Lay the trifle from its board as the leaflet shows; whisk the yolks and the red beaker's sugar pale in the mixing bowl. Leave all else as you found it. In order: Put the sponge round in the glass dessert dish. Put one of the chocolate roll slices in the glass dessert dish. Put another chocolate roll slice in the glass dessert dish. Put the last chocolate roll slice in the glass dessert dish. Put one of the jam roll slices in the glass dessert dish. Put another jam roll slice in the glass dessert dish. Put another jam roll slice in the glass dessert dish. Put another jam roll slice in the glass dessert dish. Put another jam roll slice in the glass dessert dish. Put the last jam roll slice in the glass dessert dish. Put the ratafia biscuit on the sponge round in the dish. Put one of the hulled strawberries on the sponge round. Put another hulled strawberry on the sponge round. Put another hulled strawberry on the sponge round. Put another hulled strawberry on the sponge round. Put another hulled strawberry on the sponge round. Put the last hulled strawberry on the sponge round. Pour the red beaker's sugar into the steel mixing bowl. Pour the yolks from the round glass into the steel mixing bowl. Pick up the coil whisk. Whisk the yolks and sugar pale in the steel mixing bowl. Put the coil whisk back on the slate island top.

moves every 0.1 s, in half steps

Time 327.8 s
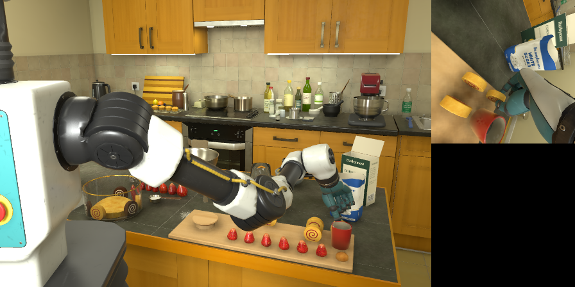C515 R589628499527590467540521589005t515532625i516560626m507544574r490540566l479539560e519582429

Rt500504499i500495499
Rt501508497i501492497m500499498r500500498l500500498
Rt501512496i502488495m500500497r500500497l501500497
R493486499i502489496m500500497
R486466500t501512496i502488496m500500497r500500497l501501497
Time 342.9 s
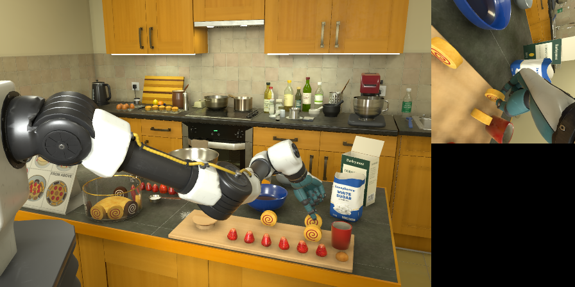C515 R571624505537586465540520590002t515535623i516559625m507544570r490540562l479539556e502576432

R421428522489480506500t501509498m500500497r500500497l500500498
R396434534482468510500
R382450540477458511500m500500497r500501497l500501498
R372464544476450513500
R371470543479446513500t501509497m500500497l500501498
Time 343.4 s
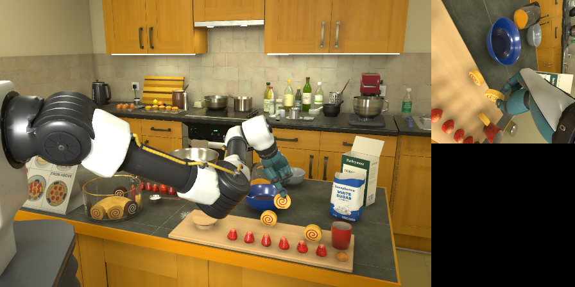C515 R546611514542583463511536593001t515535624i516558625m507544566r490541558l479540553e500576435

R371472543480444511500m500500497r500501498l500501498
R370472541482440513500
R368474543483438511500
R371476540487438510500m500501499r499501499
R371480540490436510500
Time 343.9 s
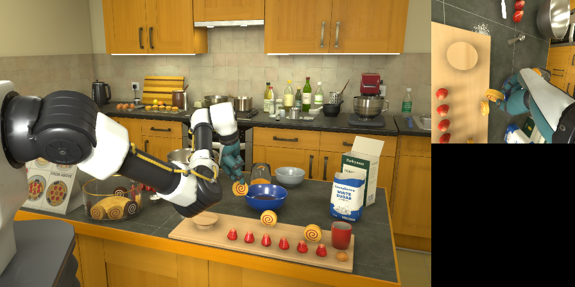C515 R517606524550582473466547581001t515535624i516559625m507544563r490541556l478541551e485583448

R372480539493436510500
R372482539494434508500
R374484537496432507500
R374486537500432506500
R377486537503432506500
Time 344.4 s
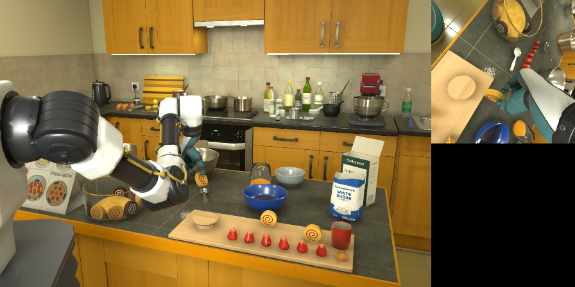C515 R482602536552585503422547541001t515535624i516559625m507545563r490542556l478541551e465585459

R375488536506430506500
R378490536507430504500
R377492537510428504500
R377494537513428504500
R378498536516426504500
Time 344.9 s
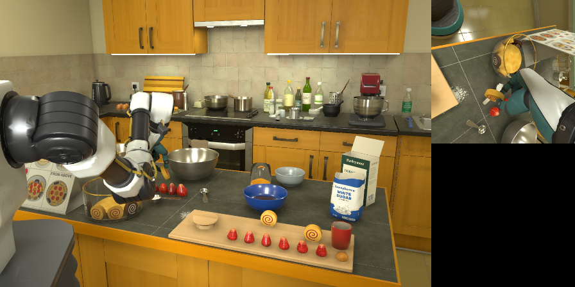C515 R450601547536585538410543490001t515535624i516559625m507545563r490542556l478541551e445584466

R379500537517426503500
R382500537520428503500
R385504537520430503500
R408508529517442503500
R432510519513458502500
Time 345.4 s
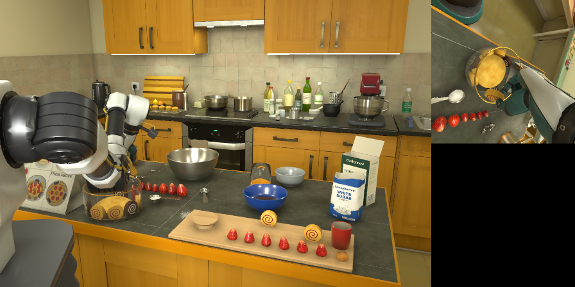C515 R421602557503578563429546446001t515535624i516559625m507545563r490542556l478541551e430579470

R463506508508478500500
hold
hold
hold
hold
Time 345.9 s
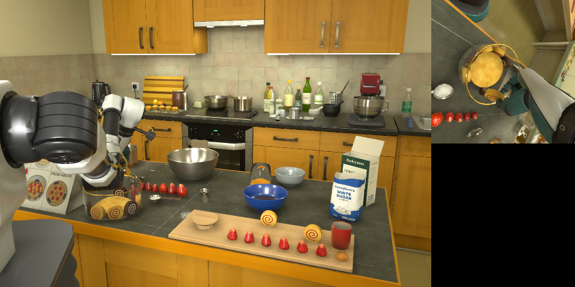C515 R416603559497576565434548441001t515535624i516559625m507545563r490542556l478541551e428578470

hold
hold
R499498499t502509497r500501500
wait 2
R497496497500498500500
hold
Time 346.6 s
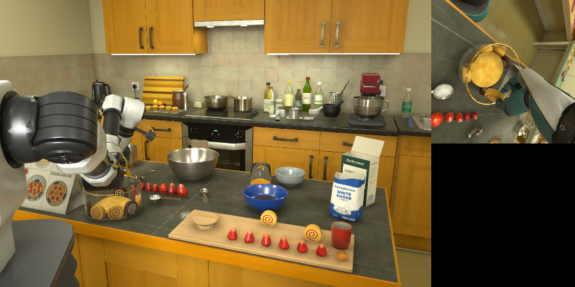C515 R416603559496576565435548441001t516535624i516559625m507545563r490543556l478541551e428578470

R497496497500500500500
R503518503
R513556513
R520584517
R520588520
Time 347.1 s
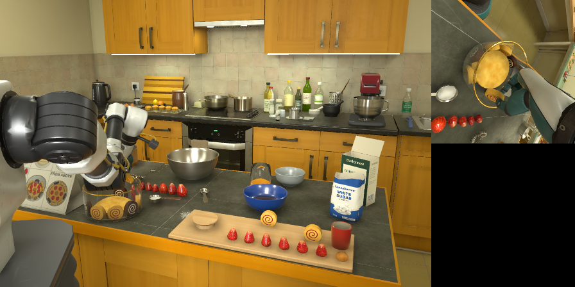C515 R417611561496576565435547441001t516535624i516559625m507545563r490543556l478541551e430578470

R514574514
R506556506
R499538499
R497524494
R497512494
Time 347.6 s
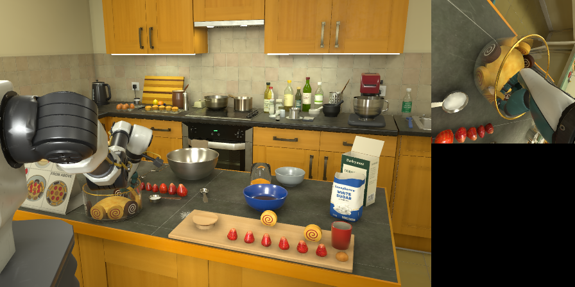C515 R420627564496576565435547441001t516535624i516559625m507545563r490543556l478541551e431578470

hold
hold
hold
Rt500504499i500495498
Rt499500500i500499500
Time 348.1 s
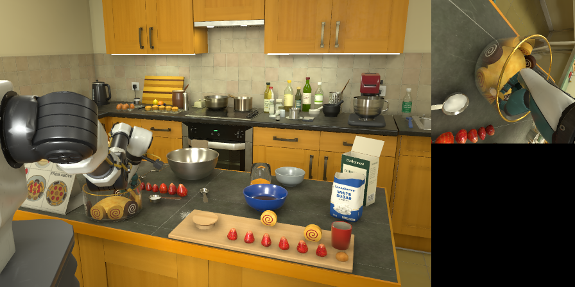C515 R420628564496576565435547441002t516535624i516559625m507545563r490543556l478541551e431578470

Rt500498500i500502500
Rt500496500i500504500
hold
hold
Ri500502500m500499503r500499502l500499501
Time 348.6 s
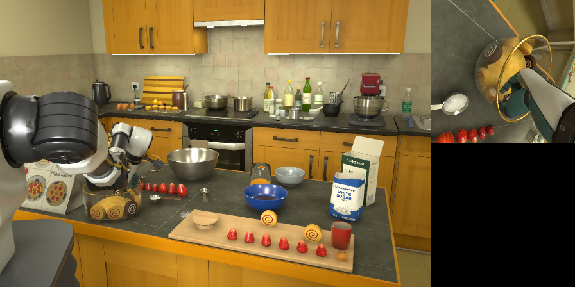C515 R420628564496576565435547441008t516531624i516563625m507545563r490543556l478541551e430578470

Rt500499500m500499505r500500503
Rl500499501
Rr500500502l500500502
R499496499503500497500
R496492499509500492500r500499501
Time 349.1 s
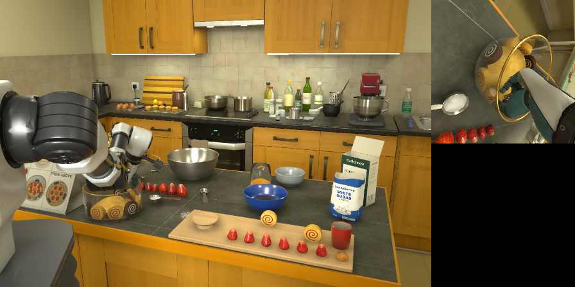C515 R420628564497575566435548441008t516531624i516564625m507544567r490542560l478540553e430578470

R496490499514500489500t500498501l501500501
R496490496516500487500
R497490497511500489500
hold
R499496499503500497500m500500502r500499501l500500501
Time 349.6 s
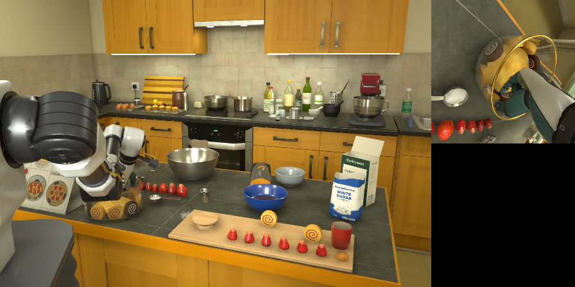C515 R419627564503569572440559446009t516530624i516564625m507544567r490541560l478540554e428584466

Ri499500500
Rt499499500
Rt499503500i500496500m499500505r500499505l501499505
R500494500t499500500i500499500
R501494501t500505499i500496499m500500503r500500503l501499503
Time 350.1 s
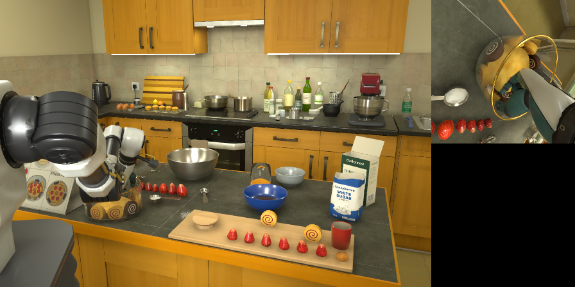C515 R420627564503568573440559447007t515531624i516563625m506543573r490540565l479539559e427584466

R503494500t501510497i501492497m500500498r500501498l500500498
R503490500t501511497i501490497m500500497r500500497
R500470497m500500497r500500497l501500497
R499446493500502500500t499494502i499505502m500500503r500500503l500500502
R507420482500514503500t499495502i499505502r500500503
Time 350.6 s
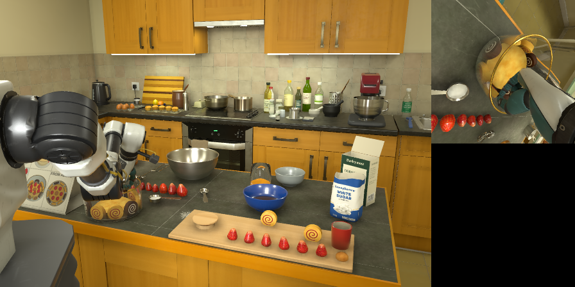C515 R420621564503568573439559447000t516540622i516555623m506543571r490540563l479539557e428583467

R523408475497530506500t499493502i499507502r500500503
R558430474496552510500t500501500i500499500
R588464478496568513500t500498501i500501501
R606488483496576516500
R613494484497580517500
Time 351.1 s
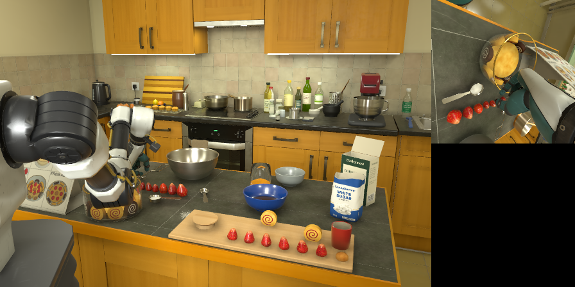C515 R434608559525571565419553473001t515535624i516560625m506544574r490540566l479539559e436587464

R613494484500578517500t500499500
R613494484503576517500
R616492484507576518500
R620492483510576521500
R626494483513576521500
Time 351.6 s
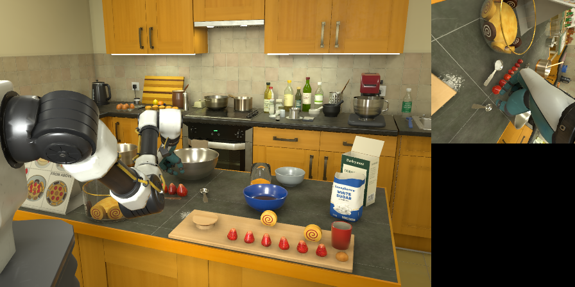C515 R469608555551578537416536539003t515534624i516561626m506544574r490540566l479539559e456591459

R629492483515574524500
R630492481518572524500
R633492478522568526500
R633494478525564526500
R633492478528562529500
